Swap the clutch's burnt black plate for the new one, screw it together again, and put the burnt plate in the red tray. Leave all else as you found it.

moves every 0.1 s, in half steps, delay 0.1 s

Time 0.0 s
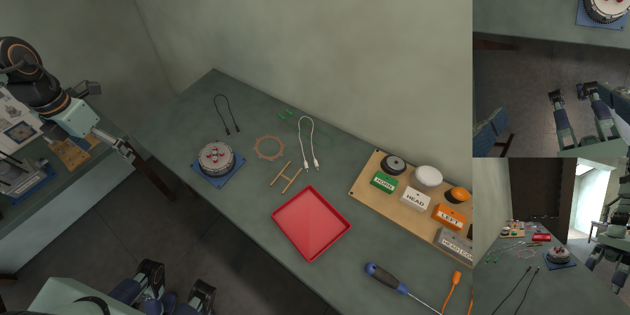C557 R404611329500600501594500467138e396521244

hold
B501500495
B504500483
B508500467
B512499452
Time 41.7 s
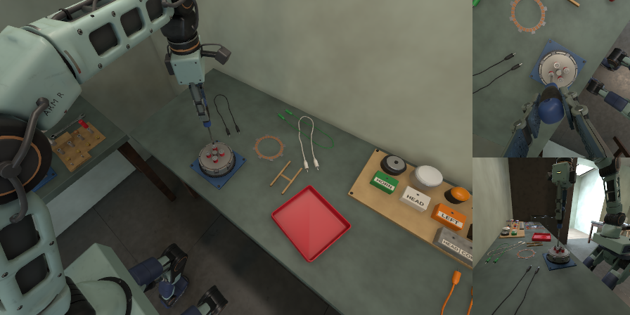C557 R468604359499600500496500400032e432534280

R502500499500620500500
R502498499502620499500
R502498499499616498500
R500500500499600498500
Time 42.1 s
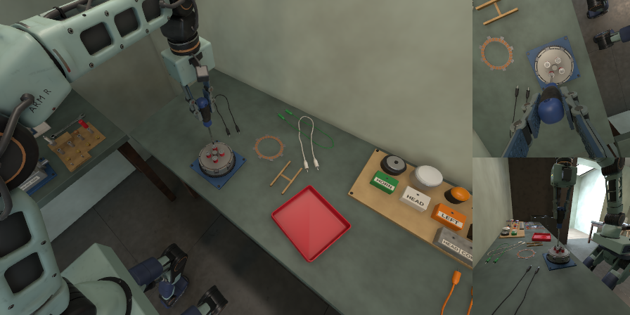C557 R468604359500600501420500441032e428534281

R501502502500578500500
R500508500500546500500
R502516499
R500514500
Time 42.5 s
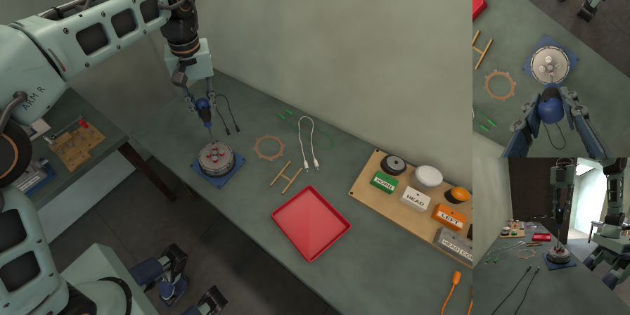C557 R468605359500600501401500485032e426534282

hold
R500502500500500500500
hold
R500502500500492500500
R498502501500452500500
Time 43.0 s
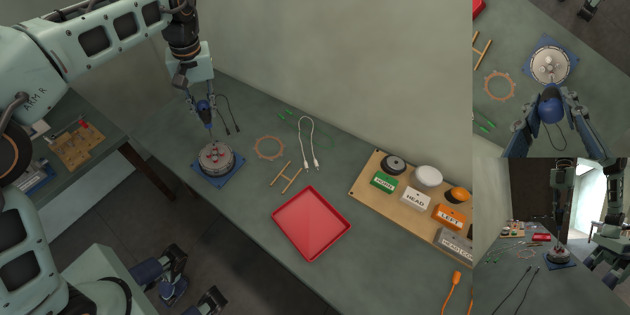C557 R469606359500600501401500485032e426534282

R498502501500408500500
R500504500501386502500
R500504500501382502500
R499504498500380500500
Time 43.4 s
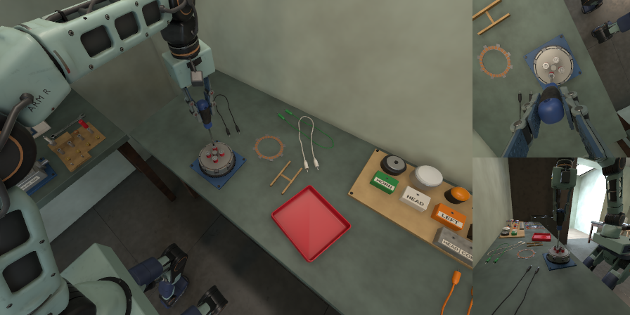C557 R468606359500600501425500434032e428534281

R500504500500382500500
R500504500498384501500e524504493
R500504500499384503500
R501504497501382502500
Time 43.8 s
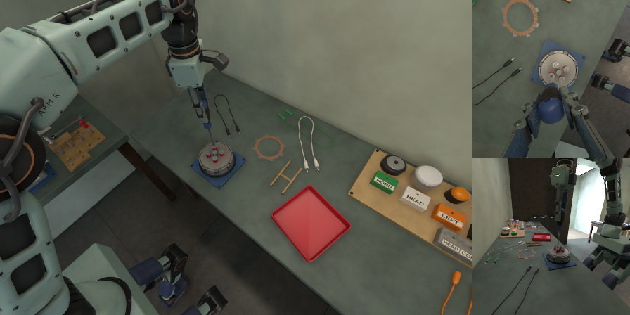C557 R468606359500600500504500400032e432534280

R501504497501382502500
R499504498500382500500
R502504499498382501500
R502504499498382501500
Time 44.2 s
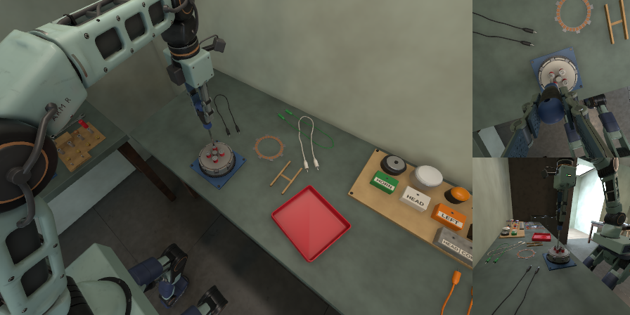C557 R468606359500600500573500431032e435534278

R502504499501382502500
R501504497501384502500
R502504499500384500500
R502504499500380500500
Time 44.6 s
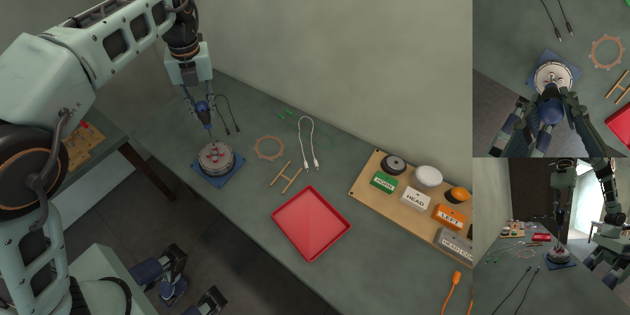C557 R468606359500600500597500523032e438535277

R503504498500382500500
R504504499500384500500
R503502501500392500500e527512493
R503496501500430500500
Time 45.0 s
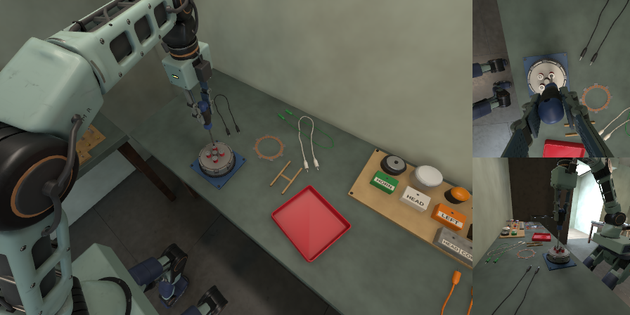C557 R468606359501600500544499590032e442536275

R502488499
R500484500500496500500
R500488500500508500500
R500496500500548500500
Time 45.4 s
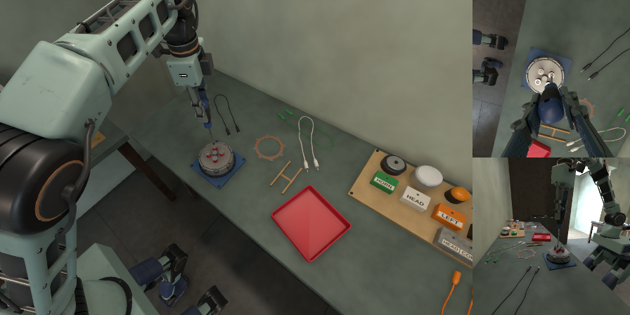C557 R468604359501600500514500599032e444537274

R498498497500592500500
R497498495500612500500
R500498493499616498500
R500500490497616499500
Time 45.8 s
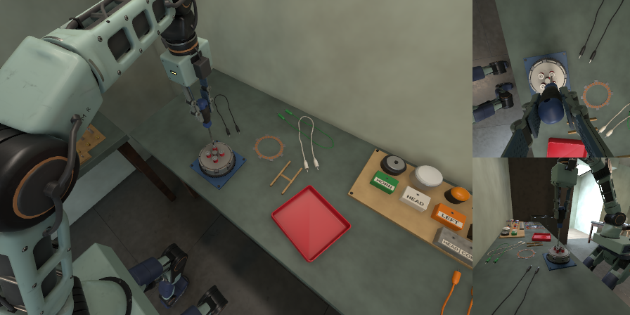C557 R468603358501600500565499576032e441535275

R498500490498614501500
R498500487500616500500
R500498486500616500500
R501498487500616500500
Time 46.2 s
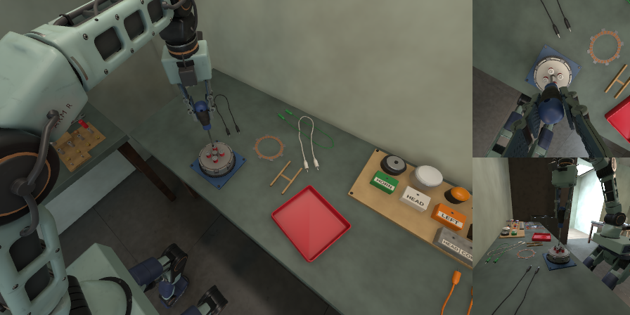C557 R468603356500600499600500510032e436533275

R503500486499616498500
R503500486499616498500
R500502486500614500500
R503502486500618500500
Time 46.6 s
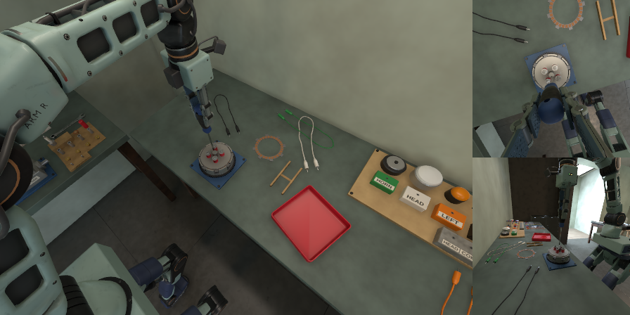C557 R468603353500600500564500423032e432531274

R503502486499616498500
R501502487498614501500
R502502489500616500500
R505502489499616498500e493494493
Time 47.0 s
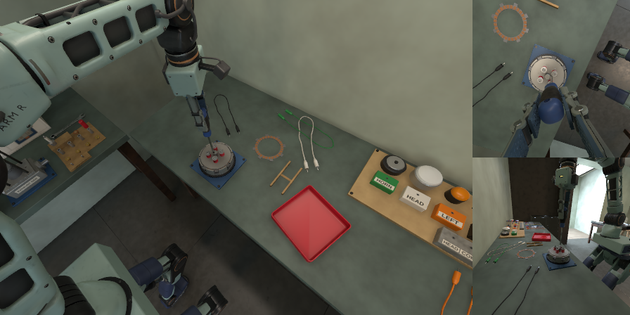C557 R468604350499600500481500402032e428530272

R502502492499616498500
R503502493500616500500
R501502494500606500500
R501500497500566500500
